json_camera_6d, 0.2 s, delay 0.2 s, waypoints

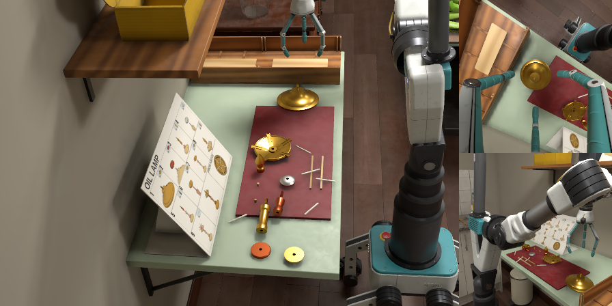R 253 -356 2062, 10 75 65, -13 66 -74, 106, tips 0 -59 200, 52 30 200, -52 30 200. Base. Camera 2134, -10 -75 -65
{"arm": {"position": [0.253, -0.356, 2.062], "rotation": [0.986, 0.010, -0.169, -0.134, 0.657, -0.742], "gripper": 0.106, "thumb": [0.000, -0.059, 0.200], "index": [0.052, 0.030, 0.200], "middle": [-0.052, 0.030, 0.200]}, "base": [0.000, 0.000, 0.000]}

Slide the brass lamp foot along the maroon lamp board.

{"arm": {"position": [0.240, -0.295, 2.102], "rotation": [0.986, 0.014, -0.165, -0.134, 0.657, -0.742], "gripper": 0.072, "thumb": [0.000, -0.039, 0.200], "index": [0.036, 0.020, 0.200], "middle": [-0.036, 0.020, 0.200]}, "base": [0.000, 0.000, 0.000]}
